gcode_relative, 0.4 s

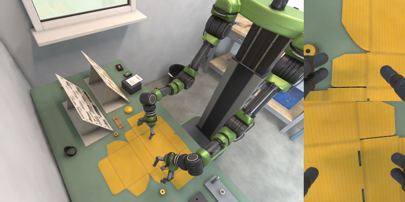R 665 -99 869, 21 -5 -98, -1 -100 5, 100, tips 0 -59 146, 12 58 147, -12 58 147. L 745 158 875, 45 -12 -88, -6 -99 11, 71, tips 0 45 145, 12 -43 147, -12 -43 147. Base. Camera 1017 339 1829, -42 -49 -76, -81 58 8

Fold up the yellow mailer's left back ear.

T1 G91 G1 X2.6 Y-2.1 Z-30.0 A0.0 B0.0 C0.0 S100.4
T2 G91 G1 X-0.1 Y-1.8 Z-25.2 A0.0 B0.0 C0.0 S71.2
